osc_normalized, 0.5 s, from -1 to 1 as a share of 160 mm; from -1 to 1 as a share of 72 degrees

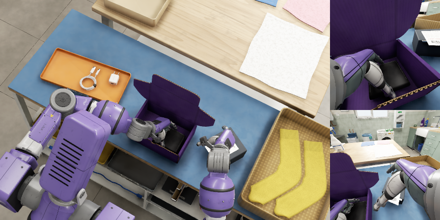R 590 -318 1003, 24 52 -82, 91 -42 0, 72, tips 15 -12 123, 15 105 124, 6 43 74, -10 41 66. L 588 -157 799, 1 -42 -91, -100 -1 0, 68, tips 14 11 123, 15 -99 126, 6 -44 64, -10 -43 56. Base. Camera -156 -406 2560, 43 16 -89, 48 -87 7

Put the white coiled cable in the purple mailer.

[0.000, 0.000, 0.000, 0.000, 0.000, 0.000, -0.49, 0.000, 0.000, 0.000, 0.000, 0.000, 0.000, 0.000, 0.000, 0.000, 0.000, 0.000, 0.000, 0.000, 0.000, 0.000, 0.000, 0.000, 0.000, -0.50, 0.000, 0.000, 0.000, 0.000, -0.011, -0.006, 0.000, 0.003, 0.045, 0.000, 0.007, 0.045, 0.000, 0.000, 0.000]
